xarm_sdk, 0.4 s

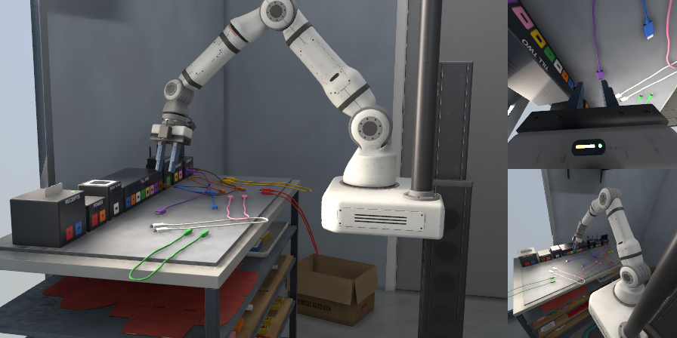R 633 72 129, 8 33 -94, -98 20 -1, 33. Base. Camera -19 1758 434, 22 -96 -17, -97 -23 0
arm.set_servo_cartesian([632.9, 71.6, 128.8, -179.2, 19.7, -101.0])
arm.set_gripper_position(254)
base.move(0.0, 0.0, 0.0)

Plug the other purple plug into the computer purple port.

arm.set_servo_cartesian([626.4, 125.1, 77.2, -179.4, 20.0, -91.8])
